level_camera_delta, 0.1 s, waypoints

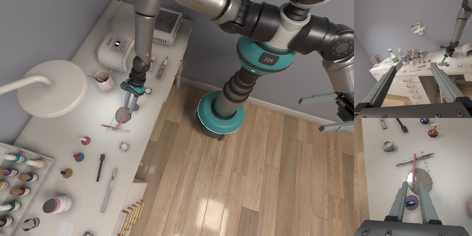R -190 729 326, -35 81 -48, -80 1 60, 24. L 379 390 170, -99 7 -13, -11 29 95, 80. Camera 785, 5 93 36, 100 -5 0

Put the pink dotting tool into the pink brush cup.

R495511494501500499500 L500500500
